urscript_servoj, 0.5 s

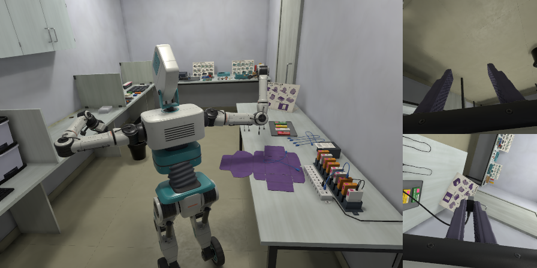R joints 116 113 -48 94 -106 87 -98, 241 -754 507, 77 -53 -36, 38 -7 92, 15. L joints 112 91 -101 114 -67 70 147, 428 330 212, 33 -47 -82, 82 58 0, 70. Torso joints 322. Base. Camera -1173 359 860, 84 -37 -40, -42 -91 -6
servoj([2.0310, 1.9785, -0.8422, 1.6467, -1.8544, 1.5177, -1.7181]) # right
rq_move(226) # right
servoj([1.9617, 1.5921, -1.7642, 1.9963, -1.1745, 1.2254, 2.5714]) # left
rq_move(115) # left
set_torso([0.322])
set_base([0.000, 0.000, 0.0000])

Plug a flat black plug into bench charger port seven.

servoj([1.8259, 1.6805, -0.2752, 1.6123, -2.2129, 1.7000, -2.0845]) # right
rq_move(255) # right
servoj([1.9625, 1.5913, -1.7632, 1.9956, -1.1736, 1.2271, 2.5722]) # left
